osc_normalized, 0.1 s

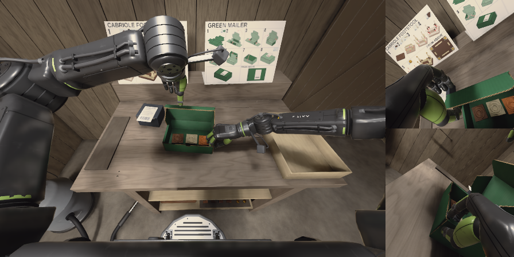R 425 -91 916, 4 36 -93, 6 93 37, 4, tips 17 36 123, 24 54 125, 4 55 123, -11 43 56, -22 42 51. L 468 42 1149, 11 1 -99, -99 -12 -11, 44, tips 15 -17 124, 21 -76 126, 4 -77 125, -13 -77 121, -28 -79 109. Base. Head 0 49. Camera 102 0 1403, 66 0 -75, 0 -100 0

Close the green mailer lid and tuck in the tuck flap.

[0.000, 0.000, 0.000, 0.000, 0.000, 0.000, 1.00, 0.000, 0.000, 0.000, 0.000, 0.000, 0.000, 0.000, 0.000, 0.000, 0.000, 0.000, 0.000, 0.000, 0.000, 0.000, 0.000, -0.002, 0.000, 0.000, 0.000, 0.000, 0.08, 0.000, 0.000, 0.000, 0.000, 0.000, 0.000, 0.000, 0.000, 0.000, 0.000, 0.000, 0.000, 0.000, 0.000, 0.000, 0.000, 0.000, 0.000, 0.000, 0.000]
